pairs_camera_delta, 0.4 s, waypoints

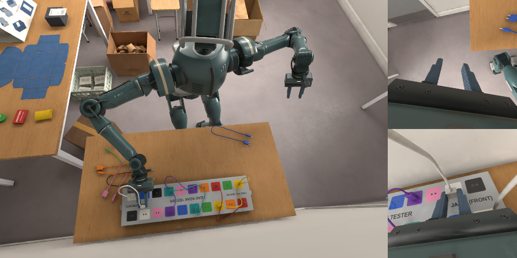R -237 351 877, 6 98 19, -99 7 -8, 21. L 512 -171 963, 21 63 75, -94 -7 32, 42. Base. Camera 1045, 4 -41 -91

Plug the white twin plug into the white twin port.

R: position x=+1 y=+8 z=-3 grip=-19 | base forward=+0 left=+0 turn_left=+0.0
